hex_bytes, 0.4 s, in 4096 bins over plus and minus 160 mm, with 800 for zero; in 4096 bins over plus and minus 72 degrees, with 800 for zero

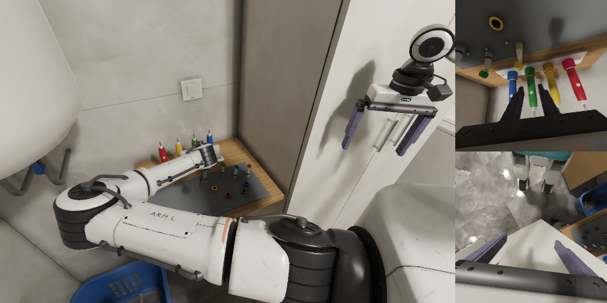R 396 361 452, 0 100 0, -98 0 21, 128. L -123 536 635, -22 60 77, -96 1 -28, 38. Base. Camera 631, 0 64 77, 100 0 0

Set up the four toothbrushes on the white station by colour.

80080080080080080000093575257A7D599B7BEB40800800800
